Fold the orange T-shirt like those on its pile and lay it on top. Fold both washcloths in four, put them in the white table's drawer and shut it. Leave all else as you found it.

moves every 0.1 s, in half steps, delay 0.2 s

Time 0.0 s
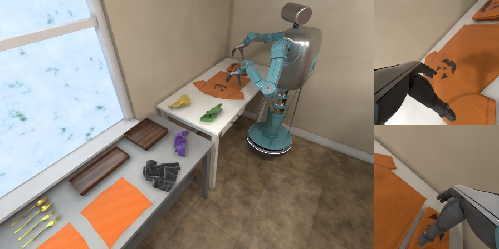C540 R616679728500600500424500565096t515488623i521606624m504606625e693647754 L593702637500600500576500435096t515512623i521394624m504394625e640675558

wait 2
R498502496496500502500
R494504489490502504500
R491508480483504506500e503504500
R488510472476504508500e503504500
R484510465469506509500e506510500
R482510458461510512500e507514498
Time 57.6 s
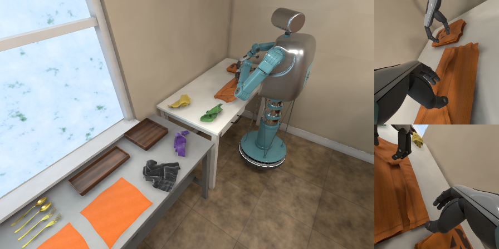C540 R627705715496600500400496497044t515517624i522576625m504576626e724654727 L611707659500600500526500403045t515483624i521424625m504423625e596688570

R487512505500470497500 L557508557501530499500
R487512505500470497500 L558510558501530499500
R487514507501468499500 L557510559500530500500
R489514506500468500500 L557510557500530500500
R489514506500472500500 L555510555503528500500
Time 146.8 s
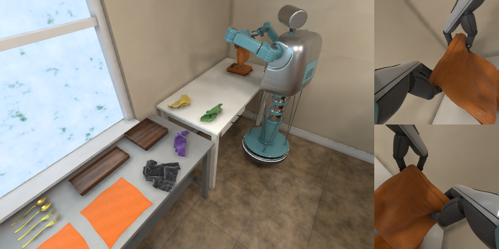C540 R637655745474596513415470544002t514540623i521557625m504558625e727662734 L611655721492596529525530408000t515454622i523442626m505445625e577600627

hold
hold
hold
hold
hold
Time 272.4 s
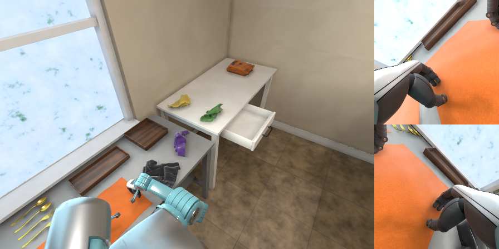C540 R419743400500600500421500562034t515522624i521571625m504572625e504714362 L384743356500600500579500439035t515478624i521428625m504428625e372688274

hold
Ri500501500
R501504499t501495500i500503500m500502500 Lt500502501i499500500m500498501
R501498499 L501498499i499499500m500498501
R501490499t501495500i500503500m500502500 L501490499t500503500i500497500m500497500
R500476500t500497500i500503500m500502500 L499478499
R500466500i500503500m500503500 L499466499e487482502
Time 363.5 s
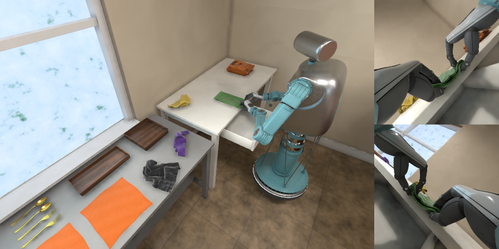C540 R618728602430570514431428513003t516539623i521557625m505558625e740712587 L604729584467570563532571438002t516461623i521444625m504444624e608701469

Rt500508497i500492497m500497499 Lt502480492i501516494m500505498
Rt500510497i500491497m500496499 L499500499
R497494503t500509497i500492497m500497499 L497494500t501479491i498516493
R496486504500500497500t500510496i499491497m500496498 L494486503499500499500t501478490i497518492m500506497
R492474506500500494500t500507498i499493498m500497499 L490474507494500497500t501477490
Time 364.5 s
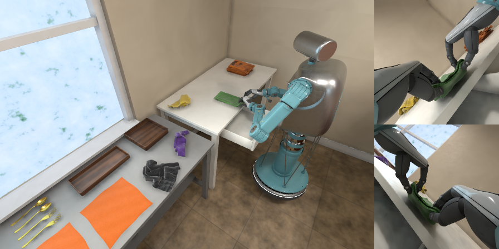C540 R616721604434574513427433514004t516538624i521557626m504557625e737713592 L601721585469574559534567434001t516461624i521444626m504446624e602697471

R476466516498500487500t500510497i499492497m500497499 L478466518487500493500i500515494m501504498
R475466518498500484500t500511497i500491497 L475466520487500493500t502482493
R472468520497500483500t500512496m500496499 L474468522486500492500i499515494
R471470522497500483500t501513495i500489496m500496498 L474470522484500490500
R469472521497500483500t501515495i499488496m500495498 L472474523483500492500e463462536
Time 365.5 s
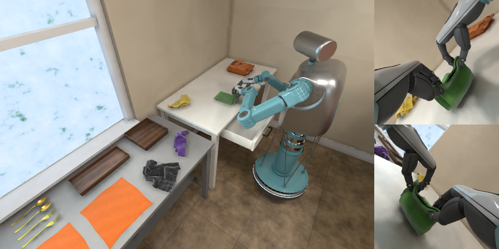C540 R603706614458590508411457517001t516539624i521556625m504555625e709709612 L589706595480590538542543420001t516461624i522445626m505446624e585682487

R469486521495500482500i499486495e447464538 L471488522483500492500
R469488521497500483500t501520492i498485494m500494497e452456545 L469488523486500492500t501477490i498517493m500505498
R471492522498500484500e456460535 L471492525486500492500t501481493i498514495m500503499
R471494522498500484500t502525489i499482492m500493496e455466521 L469496523486500492500t501479492i498515494m500504499
R468498522498500484500t502526488e458462521 L469498523487500493500t502474489i498518492m500506497
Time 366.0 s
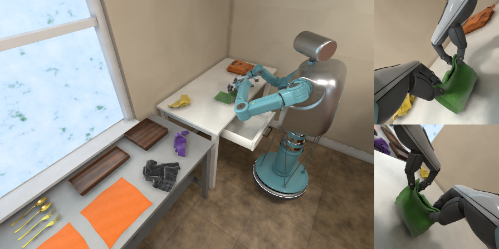C540 R595702619473596505406473519001t516539624i520555626m504554625e694701620 L581703601487596524544527415000t516462624i522446626m505447624e581674497

R467502523497500486500t503527487i501481491m500492496e462456528 L467502523487500493500t503470486i499521490m500507496
R467508526497500486500t504528487i502480491e467454529 L467508523486500495500t504466483i498523488m500508495
R468512528497500486500m501492496e468456525 L465512525486500495500t504463480i498526487m500509495
R468514528498500487500t504530486i502479491e466462512 L464516524489500495500t505460477i498528485m500510495
R468516525498500487500t501531485i497479490m501492496e466468501 L467518523489500495500
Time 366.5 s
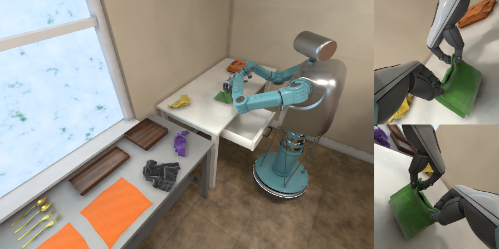C540 R587703625487599502403487519000t517539624i520555625m503553624e683690627 L573704607494599511545513412000t516462625i521446626m504448623e580668507

R468518522498500490500t501532484i497478489 L468518522490500496500
R471518522500502492500t502532483i499477489 L471518519491500497500
R474522522498500493500t502533483i498476489m501492496 L472522518494500497500
R475524520498500493500t503534482i498476488 L472524518494498497500
R475526520500500494500t503535481i498475487m501491495 L472528518493498499500
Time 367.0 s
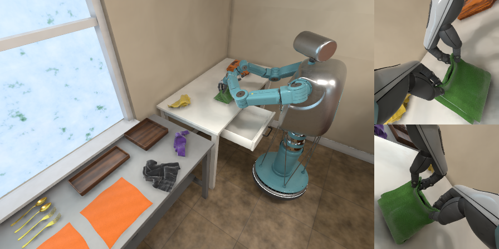C540 R579707631497600500402497519000t517539624i521555626m504551624e674681628 L565708613499600502546503411000t516462625i522446626m503450623e582665517

R475530520501500496500t503536480i497475487 L472532518494500500500
R476532519501500496500t502537480i497474487 L474534516496500499500
R478532518500500494500t503538479m499490495 L475534515496500499500
R481530517t503539478i497473486 L479530513
R485526516501500499500t503539477i497473485m500490494 L482528510497500500500
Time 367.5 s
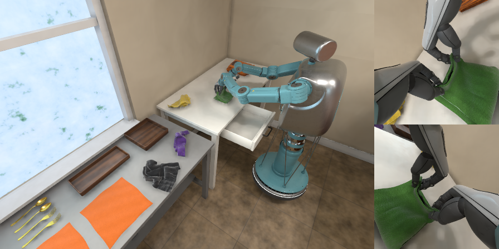C540 R572715636503600499402503519000t518539624i522555626m505551624e667675624 L559716618502600498546497411000t516462625i522446626m503450623e587664526

R490522510501500499500t504540477i498472485 L486522506
R493514507 L489514503
R497508506 L492508500499500501500
R500504503
Ri498472485 L497502497
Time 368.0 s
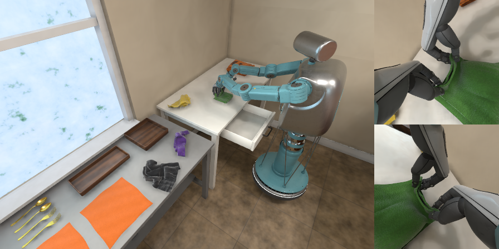C540 R569720639505600499402505519000t517539624i521555626m503550623e661670620 L556721621503600496546495411000t516462625i522446626m503450623e592663534

hold
Rt504539478m502492496
R500502503t502531485i498479490m502495497 Lt503469485i498521490m502505498
Rt499513495i499491496m501501500 L496504499t500486495i499508496m501499500
R499502501t498497499i499504499m501509502 Lt499502500i500495500m501491502
R497502503501500501500t497498500i499501499m501506502 L497502500501500501500t499501500i500498500m500494502
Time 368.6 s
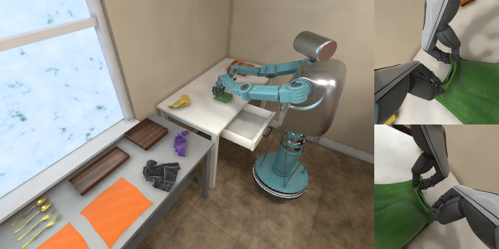C540 R569720639505600499402505519000t518539624i522555626m503550623e661669620 L555721621503600496546495411000t516462625i521446626m504450623e593663535

R496502502500500503500t497492500i500506500m501511502 L497500503503500503500t499508499i500493499m500490501
R494502500500500503500t497495500i500503500m500505501 Lt499504499i500497499m500497500
R494502500502500504500t498490500i500508500m500507500 L499500504503500503500t499508499i500492499m500494500
R494500500502500504500t500498500i500502500m500501500 L499500504t500503500i500497500m500498500
R494500500502500504500t501495500i500506500m500506500 L499500504504500501500t500506501i500494501m500494500
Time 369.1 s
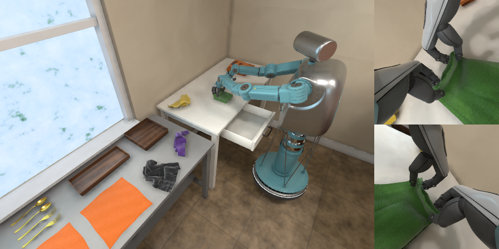C540 R568720639503600499402503519013t515533624i521561625m504561626e660669620 L555721621501600497546497411013t515467624i521439625m504439625e593663535

R494498500500500506500t501499500i500502500m500502500 L497498506504500501500i500497501
R494500500t501494500i500506500m500506500 L497500503503500503500t500506500i500494500m500493500
R496500502500500503500t500498500i500502500m500502500 L499500504503500503500t500502500i500499500m500498500
R494500500502500504500t500493500i500506500m500506500 L500500503504500501500t500506500i500495500m500495500
Rt500498500i500502500m500502500 L499498501t500502500i500498500m500498500
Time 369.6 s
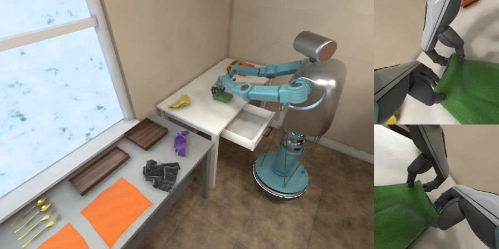C540 R567720640500600500402500520025t515527624i521567625m504567626e661670620 L554721622499600500546501411027t515474624i521432625m504432625e593664535

R499496501500500503500t500494500i500505500m500505500 L499496501501500501500t500505500i500495500m500495500
R499492501500500503500t500498500i500501500m500502500 L499494501503500503500t500502500i500498500m500498500
R500488500500500503500t500495500i500504500m500505500 L500488500t500505500i500496500m500496500
R501484499500500503500i500503500 L499484499503500500500i500497500
R506478500500500503500e513504518 L500478497503498500500
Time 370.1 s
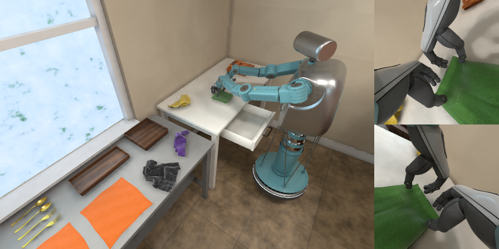C540 R566719640496600501402496519038t515520624i521573625m504573626e661670620 L554720623498600503546504411038t515480624i521427625m504427625e592664533

R511470503500500503500 L503472491501496501500
R520460505500500503500 L502464483503494503500
R528454508500500503500 L502458477503490503500
R536450509500500503500 L505458474503488500500e472488460
R540452510500500503500 L509460473503488500500
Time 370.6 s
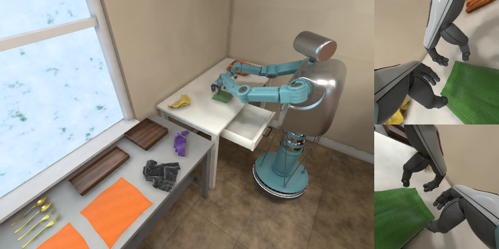C540 R568712640494600501402494520044t515517624i521576625m504577626e666672625 L554713621496600506548507413044t514483624i521424625m504424625e588664528

R544460512500500503500 L512468476501488501500
R546470513502500504500 L516480477503488503500
R551482516502500504500 L524492481503486503500
R560488518502500504500 L532500484503486503500
R570490522500500506500 L542502485504486504500
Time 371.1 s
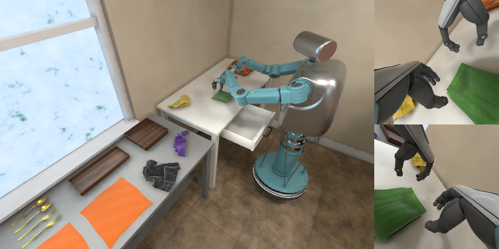C540 R579701643490599502402490520044t515517624i521576625m504577626e676677633 L556704615494599508558510419044t514483624i521424625m504424625e582663518

R581492525500500506500 L553504485506484506500
R588492529500500508500 L560504486506482506500
R593494530500500508500 L563506489506482506500
R593496530502498507500 L565506490506484506500
R587496530502498507500 L562508490506484506500
